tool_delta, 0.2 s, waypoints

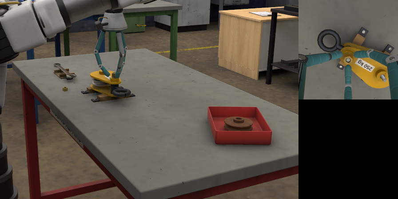R -112 423 1564, 0 100 0, -47 0 88, 29, tips 0 -21 200, 18 11 200, -18 10 200. Base. Camera 516, 0 31 95, 100 -1 0

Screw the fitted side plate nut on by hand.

R500500500500500445499t500500500i500500500m499500500
